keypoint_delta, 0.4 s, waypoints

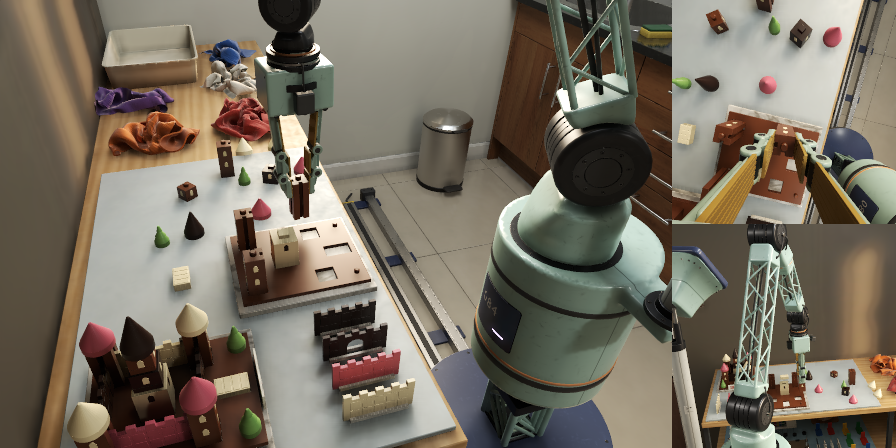R -73 530 852, -1 100 2, 93 0 37, 32. Base. Camera 1454, 0 60 80, 100 0 0

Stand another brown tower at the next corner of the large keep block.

R519522484504501502499500490 B500500500
